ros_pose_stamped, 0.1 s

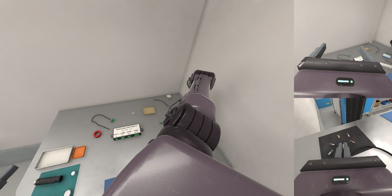R -60 -390 17, -37 81 -46, 91 42 0, 4. L 462 82 424, 41 -91 -7, -90 -39 -18, 110. Base. Camera 95 -72 708, 37 -62 -69, -86 -52 0
right_pose: {position: {x: -0.0603, y: -0.3905, z: 0.0172}, orientation: {x: -0.460, y: -0.719, z: -0.280, w: 0.439}}
right_gripper: {position: 0.0043}
left_pose: {position: {x: 0.4624, y: 0.0824, z: 0.4245}, orientation: {x: 0.577, y: -0.451, z: 0.603, w: 0.317}}
left_gripper: {position: 0.1100}
base: {forward: 0.0000, left: 0.0000, turn_left: 0.000}

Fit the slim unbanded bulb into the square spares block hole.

right_pose: {position: {x: -0.0600, y: -0.3904, z: 0.0207}, orientation: {x: -0.460, y: -0.719, z: -0.280, w: 0.439}}
right_gripper: {position: 0.0066}
left_pose: {position: {x: 0.4624, y: 0.0823, z: 0.4244}, orientation: {x: 0.576, y: -0.451, z: 0.604, w: 0.316}}
